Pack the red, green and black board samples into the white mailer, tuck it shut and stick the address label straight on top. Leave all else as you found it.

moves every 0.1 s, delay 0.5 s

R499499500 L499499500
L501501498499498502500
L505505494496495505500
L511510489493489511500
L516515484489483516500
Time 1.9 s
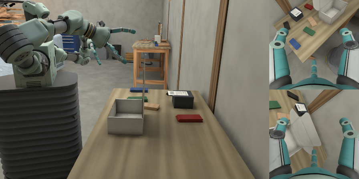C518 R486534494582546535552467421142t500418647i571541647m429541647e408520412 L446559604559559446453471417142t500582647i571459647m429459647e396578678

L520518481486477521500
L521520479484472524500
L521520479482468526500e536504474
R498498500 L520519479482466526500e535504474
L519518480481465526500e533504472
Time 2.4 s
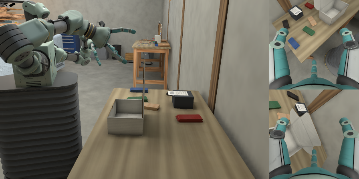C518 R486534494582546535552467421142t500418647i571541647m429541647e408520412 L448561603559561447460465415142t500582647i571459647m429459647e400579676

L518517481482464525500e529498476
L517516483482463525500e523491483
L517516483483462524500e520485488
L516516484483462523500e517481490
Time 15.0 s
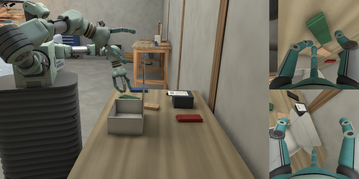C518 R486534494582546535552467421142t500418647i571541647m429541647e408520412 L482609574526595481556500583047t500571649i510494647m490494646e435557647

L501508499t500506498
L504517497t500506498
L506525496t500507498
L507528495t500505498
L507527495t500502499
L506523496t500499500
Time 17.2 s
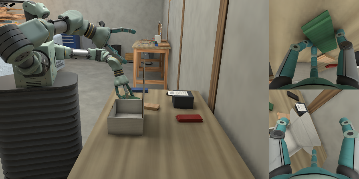C518 R486534494582546535552467421142t500418647i571541647m429541647e408520412 L485622571527595482556500583047t500572652i510494647m490494646e436566644

Lm499502501
Li501504499m499503501
Li501504499m500504500
Li501504499m501504499
Lt500500501i500500501m501499499
Lt500504499i499499501m499498499
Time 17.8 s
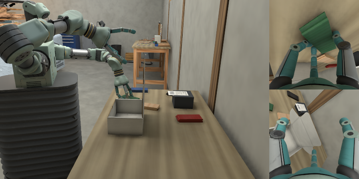C518 R486534494582546535552467421142t500418647i571541647m429541647e408520412 L485622571527595482556500583044t500565653i510493647m490493647e436566644

Lt500506499i499498501m498496500
Lt500510497m499499499
Lt500509497i500500499m500501500
Lt500511496m501502500
Lt500509496
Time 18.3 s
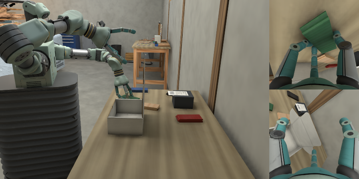C518 R486534494582546535552467421142t500418647i571541647m429541647e408520412 L485622571527595482556500583044t500567652i511495646m490495647e436566644

Lt500507497i500501500
Lt500504498
hold
hold
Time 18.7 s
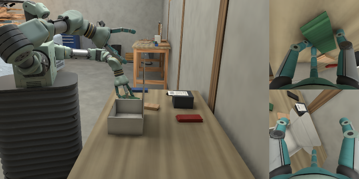C518 R486534494582546535552467421142t500418647i571541647m429541647e408520412 L485622571527595482556500583053t500578649i510493647m489493647e436566644

L497492502
L495484503
L493475505
L491471506
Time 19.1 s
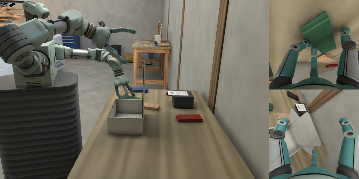C518 R486534494582546535552467421142t500418647i571541647m429541647e408520412 L485622571527595482556500583058t500587646i510494647m489494647e436566644

L491471506
L492474505
L494482504t500501500
hold
hold
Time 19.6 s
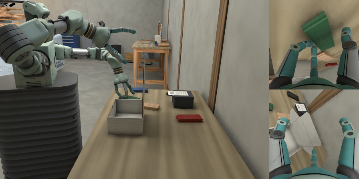C518 R486534494582546535552467421142t500418647i571541647m429541647e408520412 L484617572527595482556500583058t500587646i510494647m490494647e436562646

Lt500501499
Lt500502499
Lt500500499
L499500500t500498501
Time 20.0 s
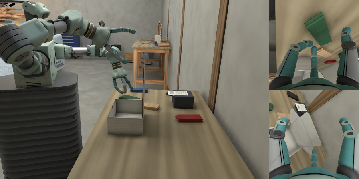C518 R486534494582546535552467421142t500418647i571541647m429541647e408520412 L482610573527595482556500583058t500588645i510494647m490494647e435558647

L500507498
L502515496t500499500
L504523494
L506525494
L506524495t500501500
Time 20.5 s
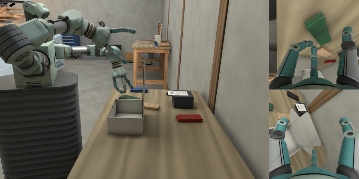C518 R487534494582546535552467421142t500418647i571541647m429541647e408520412 L482610573527595482556500583059t500589645i510494647m490494647e435558647

L505522496t500501500
L503514498
L501508499
hold
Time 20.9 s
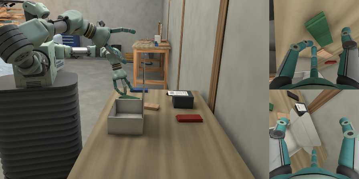C518 R486534494582546535552467421142t500418647i571541647m429541647e408520412 L483615572527595482556500583058t500587645i510494647m490494647e436562645

hold
hold
Lt500502498
Lt500497501
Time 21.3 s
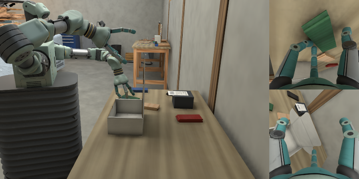C518 R487534494582546535552467421142t500418647i571541647m429541647e408520412 L485622571527595482556500583058t500588645i510494647m490494647e436566644

Lt500486506
Lt500486506
Lt500485505
Lt500486504
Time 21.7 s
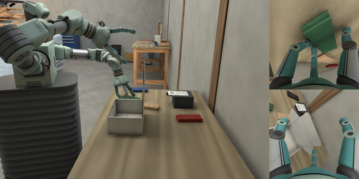C518 R486534494582546535552467421142t500418647i571541647m429541647e408520412 L485622570527595482556500583058t500588645i510494647m490494647e436566644

Lt500488503
Lt500488502
Lt500489501i501500500
Lt500488501i501502500m501502499
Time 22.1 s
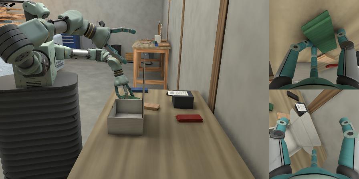C518 R486534494582546535552467421142t500418647i571541647m429541647e408520412 L485622570527595482556500583049t500574651i510494647m490494647e436566644

Lt500487501i501504500m501504499
Lt500485501i501506499m501506498
Lt500484500i500508498m501508497
Lt500483501i499508498m502509497
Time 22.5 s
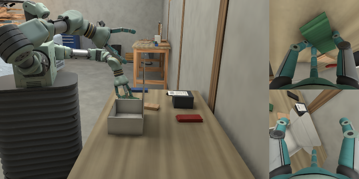C518 R486534494582546535552467421142t500418647i571541647m429541647e408520412 L485622571527595482556500583043t500562653i510492647m490492647e436566644

L499498500
L499489500
L499479500
L497463502
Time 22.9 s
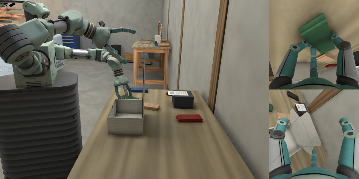C518 R486534494582546535552467421142t500418647i571541647m429541647e408520412 L485622571527595482556500583042t500559653i510491647m490491647e436566644

L494453504
L484447512
L474448519
L464450526
L458454530
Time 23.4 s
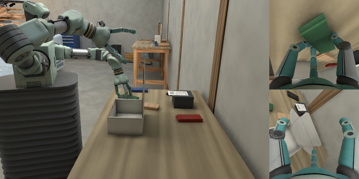C518 R487534494582546535552467421142t500418647i571541647m429541647e408520412 L485618570527595482556500583042t500559653i510491647m490491647e436563644

L455455532
L454457533
L456458532
L458461530e468474529
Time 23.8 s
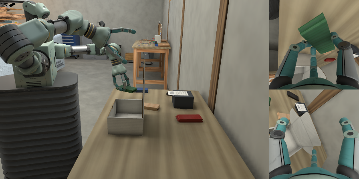C518 R487534494582546535552467421142t500418647i571541647m429541647e408520412 L480604574527594482556500583042t500559653i510491647m490491647e435555647

L465467525
L472474520
L482484512
hold
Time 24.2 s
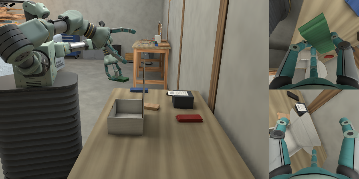C518 R486534494582546535552467421142t500418647i571541647m429541647e408520412 L465589585527594482556500583042t500559653i510491647m490491647e424545660

L496496503
hold
hold
hold
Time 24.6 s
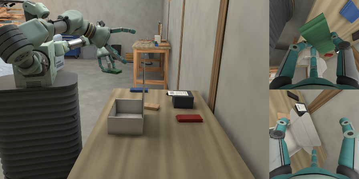C518 R486534494582546535552467421142t500418647i571541647m429541647e408520412 L456580591527594482556500583042t500559653i510491647m490491647e416539667

hold
B501501495
B501501487
B503503476
L499499500 B504504467
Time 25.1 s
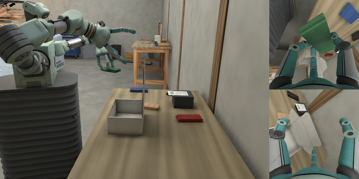C518 R486534494582546535552467421142t500418647i571541647m429541647e408520412 L455579592527595482556500583042t500559653i510491647m490491647e416539667

B505505457
B506505448
B507506440
B508507433
B508508426
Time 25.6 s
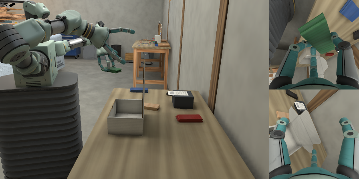C518 R485534491583546532550467420142t500418647i571541647m429541647e404520411 L457579590526595481559500581042t500559653i510491647m490491647e420539666

B509509421
B510509417
B511509414
B511509412
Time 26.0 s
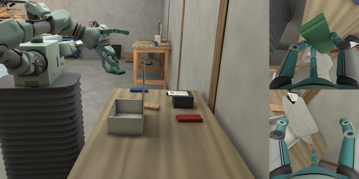C518 R477534474587546518536467413142t500418647i571541647m429541647e382520409 L465579577523595477571500570042t500559653i510491647m490491647e444539656

B511509411
B510509412
B510509414
B510509417
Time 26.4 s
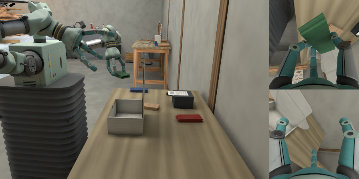C518 R462534455589546499516467407142t500418647i571541647m429541647e354520411 L473579557517595472585500553042t500559653i510491647m490491647e471539639

B510509421
B509508427
B508507433
B507506440
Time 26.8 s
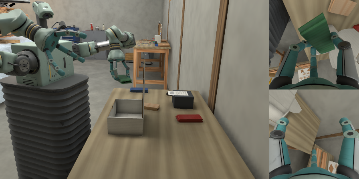C518 R441534437586546477493467406142t500418647i571541647m429541647e325520422 L477579533510595469595500531042t500559653i510491647m490491647e494539613

B506506448
B505505457
B504504466
B502502476
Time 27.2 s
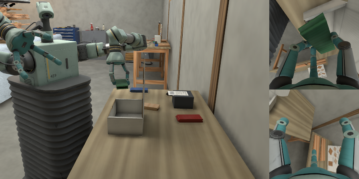C518 R420534426579546459473467410142t500418647i571541647m429541647e304520435 L475579513503595468600500510042t500559653i510491647m490491647e509539588

B501501487
hold
hold
hold
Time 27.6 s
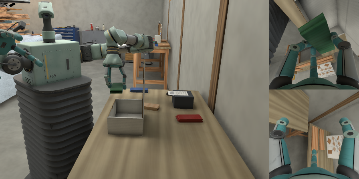C518 R404534422572546449461467414142t500418647i571541647m429541647e292520446 L471579500499595468600500496042t500559653i510491647m490491647e515539571

L508506502
L516515502
L527526503
L534533503500499500500
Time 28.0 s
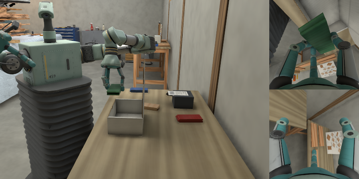C518 R400534421571546446458467416142t500418647i571541647m429541647e290520448 L470579497497595468600500492042t500559653i510491647m490491647e515539568

L534534503
L529529504
L519518503
hold
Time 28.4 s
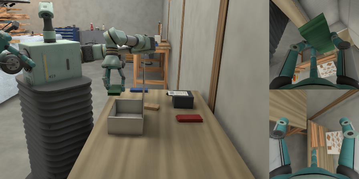C518 R400534421571546446458467416142t500418647i571541647m429541647e290520448 L472582497497595468600500492042t500559653i510491647m490491647e516541571

hold
hold
hold
hold
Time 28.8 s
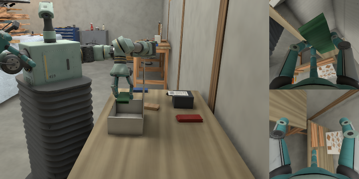C518 R401534421571546446458467416142t500418647i571541647m429541647e290520448 L482592498497595468600500493042t500559653i510491647m490491647e518548577

hold
hold
hold
L499499500
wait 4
L500508502
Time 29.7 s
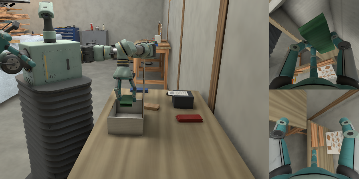C518 R401534421571546446458467416142t500418647i571541647m429541647e290520448 L484593498498595468600500493042t500559653i510491647m490491647e518549578

L500519502499501500500
L501532502499502500500
L501540501499503500500
L501545501
L500546501500502500500
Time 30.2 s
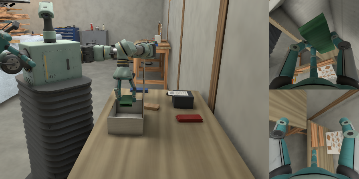C518 R401534421571546446458467416142t500418647i571541647m429541647e290520448 L484594497498595468600500493042t500559653i510491647m490491647e518549578

L500543502
L500539502
L500530502
L499522501
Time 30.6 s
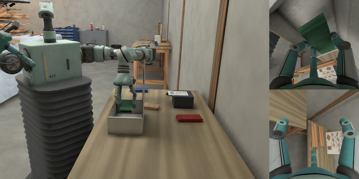C518 R401534421571546446458467416142t500418647i571541647m429541647e290520448 L484605497497594467600500491042t500559653i510491647m490491647e518556579

L499512501
L499505501
hold
hold
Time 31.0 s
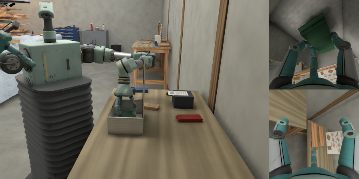C518 R401534421571546446458467416142t500418647i571541647m429541647e290520448 L484618498496594467599500490042t500559653i510491647m490491647e518564580

hold
hold
Lt500513497i504498500m496498500
hold
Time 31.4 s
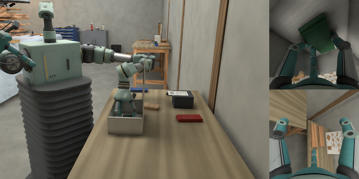C518 R401534421571546446458467416142t500418647i571541647m429541647e290520448 L484621498496594467599500490041t500559653i510491647m490491647e517566580

Lt500513497i505500500m495500500
L500499501t500512496i505500499m496499499
Lt500506497i504499499m496499499
Lt500504497i504498500m496498500
Li503498501m496498501
Li504498501
Li506497501
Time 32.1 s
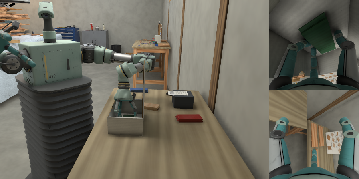C518 R401534421571546446458467416142t500418647i571541647m429541647e290520448 L484621498496594467599500490055t500572650i514490647m486490647e517566580

Li507497501
Li508496502
hold
Li505498502
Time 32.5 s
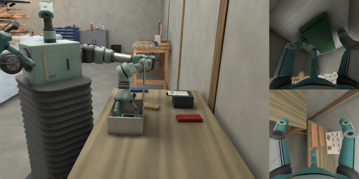C518 R401534421571546446458467416142t500418647i571541647m429541647e290520448 L484621498496594467599500490064t500578647i517490646m481488647e517566580

Li503499502
L500498501i501500502
L499490501i500501502
L499478501
L499462500i500501500e502477497
L498449501t500498500i499500499e502467496
L498441503500499500500
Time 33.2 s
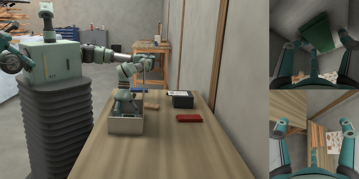C518 R400534421571546446458467416142t500418647i571541647m429541647e290520448 L484621498496594467599500490067t500578647i520488646m481488647e517566580

L497438506500497500500t500498500
L497438516501494500500
L496441529502491501500t500499500
L495444542502488501500
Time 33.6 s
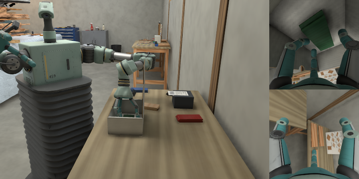C518 R401534421571546446458467416142t500418647i571541647m429541647e290520448 L484616498496594467599500490067t500578647i520489648m481488647e518563580

L494447551502486501500
L495450557502485501500
L498454559503483501500
L506461562503482501500
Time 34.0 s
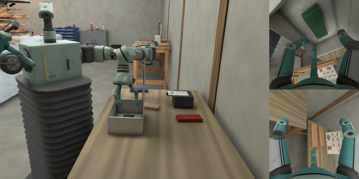C518 R401534421571546446458467416142t500418647i571541647m429541647e290520448 L483598499497594467600500492065t500576647i519489647m481488647e518552579

L515470564503481500500
L526481564502480500500
L535492564502480500500
L542501560502479500500
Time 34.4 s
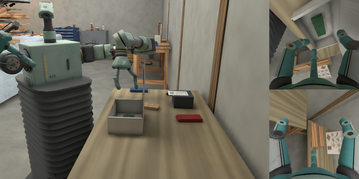C518 R401534421571546446458467416142t500418647i571541647m429541647e290520448 L482580515502595469600501508064t500575647i519489647m481488647e517540592

L546509557502478500500
L549514553501478499500
L550518551501478499500
L552522549501478499500
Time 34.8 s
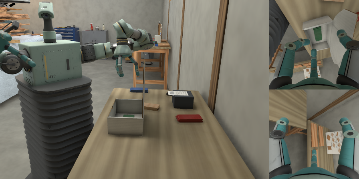C518 R401534421571546446458467416142t500418647i571541647m429541647e290520448 L487571534507596472596501528064t500575647i519489647m481488647e513538612

L553524547501478499500
L554526545500478498500
L554527543500479498500
L554527543499479497500
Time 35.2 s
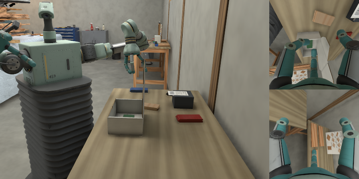C518 R401534421571546446458467416142t500418647i571541647m429541647e290520448 L499573550512596475588501547064t500575647i519489647m481488647e507543627

L553527543499480497500
L554527543499481497500
Re501498500 L553527543499482498500e486508514
L554527543499484498500e490508510
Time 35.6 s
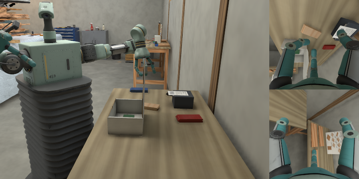C518 R401534421571546446458467416142t500418647i571541647m429541647e290520448 L516580564518596479575500566064t500575647i519489647m481488647e499550641

L553528542499485498500
L551531539499487498500
L547533533499489498500
L536533523499493498500
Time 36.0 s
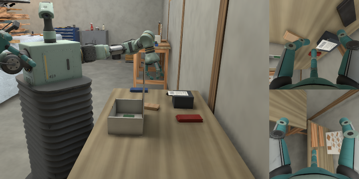C518 R401534421571546446458467416142t500418647i571541647m429541647e290520448 L533589577524596483559500581064t500575647i519489647m481488647e492553649

L525530513
L513520505
hold
hold
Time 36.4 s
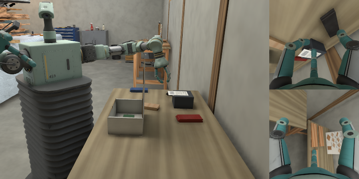C518 R401534421571546446458467416142t500418647i571541647m429541647e290520448 L552599592528595486544500590064t500575647i519489647m481488647e489555652

hold
L499499500
hold
Lt500497502i496502501m503503501
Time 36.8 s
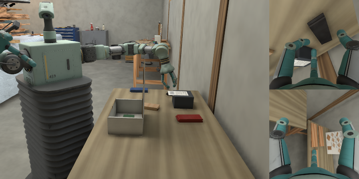C518 R401534421571546446458467416142t500418647i571541647m429541647e290520448 L560608596530595487539500592064t500575647i519489647m481488647e490556651

hold
Lt500498502m503502501
Lt500501500i495503499m504502500
Lt500503500i495503499m505503499
Lt500503500i495503499m505503499
Lt500503500m504503499
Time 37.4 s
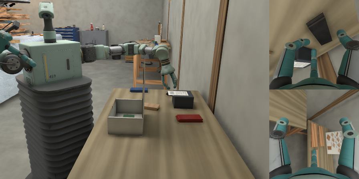C518 R401534421571546446458467416142t500418647i571541647m429541647e290520448 L561609596530594487539500592063t500574647i519489647m481488647e490556651

Lt500504499
Lt500505499
Lt500505499m501500500
Lt500504499
